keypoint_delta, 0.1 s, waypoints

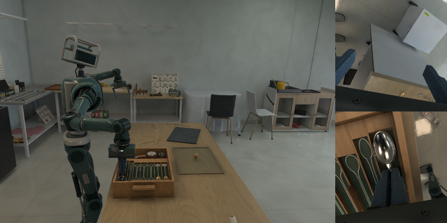R -188 532 968, 0 100 -1, -100 -1 -7, 4. L -388 412 2103, 25 97 -2, 91 -23 34, 110. Base. Camera 1577, 1 25 97, 100 -2 0

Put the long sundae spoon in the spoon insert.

R500506500495500500504500500 L501501500497501499497499499 B500500500
